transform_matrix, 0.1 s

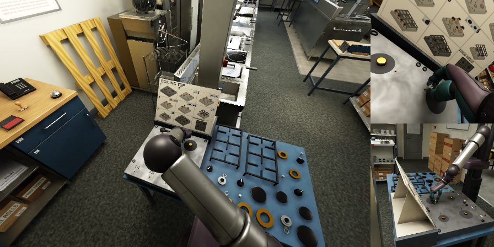R 525 392 101, 0 0 -100, 100 1 0, 3, tips 16 38 125, 24 56 125, 7 54 125, -10 43 56, -22 42 51. Base. Camera 15 184 885, 62 23 -75, 35 -94 0
matrix: -0.011 1.000 0.004 0.525 1.000 0.011 -0.001 0.392 -0.001 0.004 -1.000 0.101; gripper: 0.003; thumb: 0.016 0.038 0.125; index: 0.024 0.056 0.125; middle: 0.007 0.054 0.125; ring: -0.010 0.043 0.056; little: -0.022 0.042 0.051
base: 0.000 0.000 0.000

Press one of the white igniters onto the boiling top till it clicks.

matrix: -0.011 1.000 0.004 0.524 1.000 0.011 0.000 0.392 0.000 0.004 -1.000 0.094; gripper: 0.000; thumb: 0.015 0.049 0.121; index: 0.023 0.051 0.123; middle: 0.006 0.048 0.121; ring: -0.010 0.044 0.055; little: -0.021 0.041 0.052
